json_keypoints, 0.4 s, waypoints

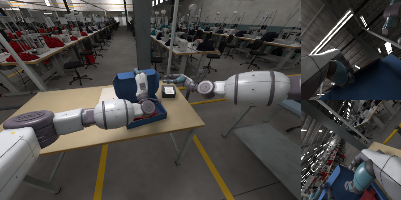R 790 -240 259, 39 92 -11, 90 -40 -16, 45, tips 21 25 153, 30 91 155, 6 90 154. L 847 -59 285, 98 17 -5, -5 -1 -100, 0, tips 22 -47 153, 30 -67 155, 5 -68 155. Base. Camera 220 -17 575, 76 -15 -63, -20 -98 0
{"right": {"points": [743.5, -349.8, 272.0, 760.7, -227.0, 263.7, 819.2, -253.0, 253.3], "thumb": [21.5, 25.4, 153.0], "index": [30.2, 90.9, 154.9], "middle": [6.2, 90.4, 154.1]}, "left": {"points": [728.5, -79.0, 291.0, 846.1, -59.0, 274.5, 847.2, -58.7, 294.7], "thumb": [21.6, -47.1, 152.8], "index": [29.6, -67.4, 155.5], "middle": [4.9, -68.2, 155.0]}, "base": [0.0, 0.0, 0.000]}

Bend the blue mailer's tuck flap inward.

{"right": {"points": [745.5, -349.8, 270.8, 762.7, -226.9, 262.6, 821.2, -253.0, 252.1], "thumb": [21.6, 24.6, 153.0], "index": [30.2, 91.1, 154.9], "middle": [6.2, 90.5, 154.0]}, "left": {"points": [731.3, -78.5, 286.8, 848.4, -58.0, 267.6, 849.9, -57.7, 287.5], "thumb": [22.1, -46.8, 152.6], "index": [30.3, -68.2, 155.9], "middle": [5.0, -68.7, 155.2]}, "base": [0.8, 0.0, 0.000]}
